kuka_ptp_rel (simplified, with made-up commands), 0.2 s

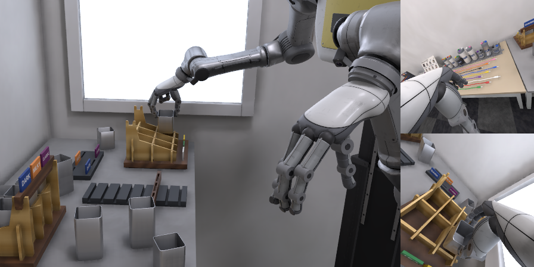R joints -45 40 28 104 33 -44 14, 167 -761 149, -11 -17 -98, 85 -53 -1, 52, tips 13 17 134, 26 85 136, 7 85 135, -12 46 60. L joints 7 -2 -17 144 -12 -115 10, 444 199 322, 0 0 -100, -100 0 0, 104, tips 9 10 133, 25 -112 135, 6 -113 135, -11 -113 131. Torso joints 874. Base. Camera 852 540 560, -51 -80 -31, -85 53 4

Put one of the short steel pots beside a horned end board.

R: PTP_REL {A1 0.21, A2 0.95, A3 -0.23, A4 -1.31, A5 2.97, A6 1.06, A7 -0.68}
R: GRIP(36.9)
L: PTP_REL {A1 0.00, A2 -0.01, A3 -0.05, A4 0.02, A5 -0.05, A6 -0.01, A7 0.01}
